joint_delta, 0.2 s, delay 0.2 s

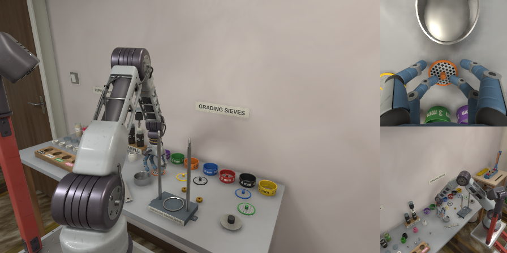R joints -22 40 104 0 36 -68, 787 213 26, 0 0 -100, 0 100 0, 65, tips 18 -41 147, 18 41 146, -18 19 147, -18 -20 146. Torso joints 430. Base. Camera 6 -414 599, 83 46 -32, 49 -87 3

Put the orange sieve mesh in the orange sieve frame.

R501504502500493500501t500501500i500500500m500500500r500500500 B500500500
